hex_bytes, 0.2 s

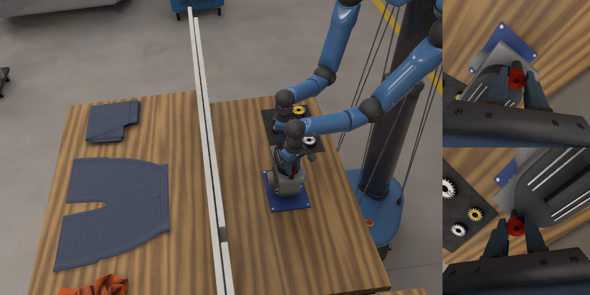R 171 1343 1337, 0 100 0, -40 0 -92, 29. L 189 1343 1159, 0 100 0, -82 0 -58, 29. Base. Camera 1582, -5 72 69, 100 7 0

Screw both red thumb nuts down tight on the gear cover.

8058018047FC7E7D4FFF68008008008007FCD4FFFF800800800
